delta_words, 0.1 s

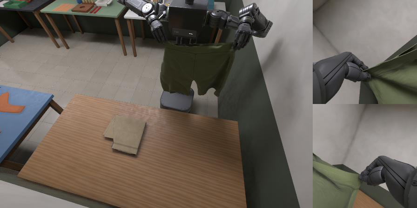R 31 432 721, 43 74 -52, 0 -57 -82, 0, tips 12 38 104, 20 37 104, 4 44 107, -11 38 102, -23 40 92. L 377 432 639, -26 82 -52, 26 57 78, 0, tips 13 -33 106, 20 -42 106, 2 -40 106, -11 -38 102, -23 -40 92. Base. Camera 1045, -3 82 57, 100 4 0

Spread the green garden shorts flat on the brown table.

R right 0t503518491i496492496m500490495r500500500 L right 0 tipaway 0t503474488i496515494m502507496l500500500 B500500500
